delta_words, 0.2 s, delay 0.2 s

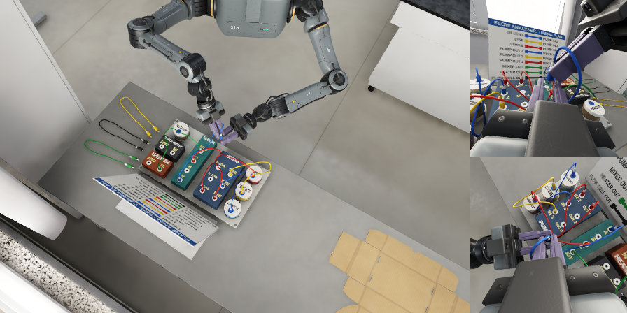R -9 1287 700, 34 82 -45, -80 1 -60, 11. L 1 1325 694, -80 0 -60, -60 0 80, 20. Base. Camera 2249, 4 91 42, 100 -4 0

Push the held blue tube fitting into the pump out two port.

R left 7 up 4 near 23 tipaway 0 close 11 L right 28 away 21 tipaway 0 B500500500
